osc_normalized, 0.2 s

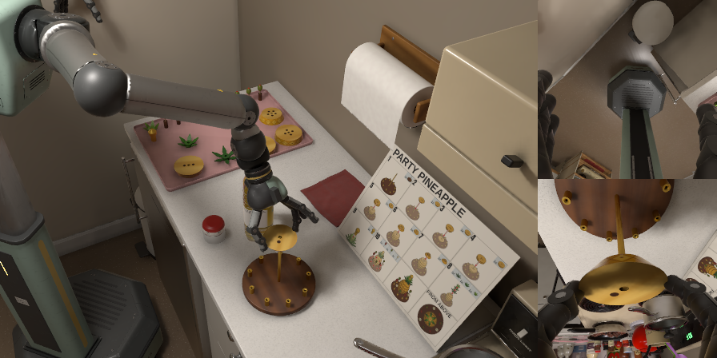R -47 -810 193, -23 -40 -89, 82 -57 5, 73, tips 0 -49 145, 23 87 140, 0 42 146, -23 87 140. L 570 125 308, 0 0 -100, 0 -100 0, 126, tips 0 76 145, 23 -74 147, 0 -74 147, -23 -74 147. Base. Camera -814 -1051 1113, 69 24 -68, 33 -94 0

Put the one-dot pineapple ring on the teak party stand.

[-0.004, -0.001, -0.113, 0.000, 0.000, 0.000, 0.08, 0.000, 0.000, 0.000, 0.000, 0.000, 0.000, 0.000, 0.000, 0.000, 0.000, 0.000, 0.000, 0.000, 0.000, 0.000, 0.000, 0.000, 0.000, -1.00, 0.000, 0.000, 0.000, 0.000, 0.000, 0.000, 0.000, 0.000, 0.000, 0.000, 0.000, 0.000, 0.000, 0.000, 0.000]
